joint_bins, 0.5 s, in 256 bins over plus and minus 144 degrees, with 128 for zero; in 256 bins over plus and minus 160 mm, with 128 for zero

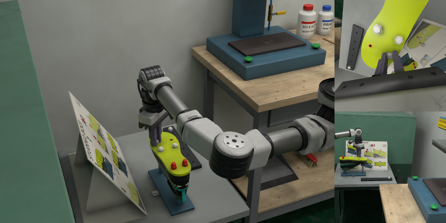R joints -65 93 80 96 85 99 146, 745 150 959, 1 -1 -100, -3 100 -1, 15. Torso joints 613. Base. Camera 125 1052 1717, 46 -72 -51, -85 -52 -3

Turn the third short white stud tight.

128 128 128 128 128 128 128 61 128 128 128 128
